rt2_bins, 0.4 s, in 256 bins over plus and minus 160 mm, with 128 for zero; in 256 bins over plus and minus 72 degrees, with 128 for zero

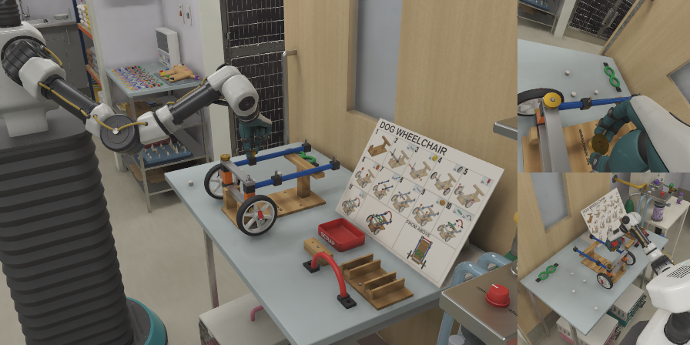R 522 -454 208, -2 2 -100, 70 71 1, 20, tips 15 27 124, 23 63 126, 6 62 125, -10 43 56, -22 42 51. Base. Camera 0 -1630 734, 38 82 -42, 90 -44 -5

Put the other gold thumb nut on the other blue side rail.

0 103 86 120 129 128 148 242 128 128 128 128 128 128 128 128 128 128 128 128 128 128 128 128 128 128
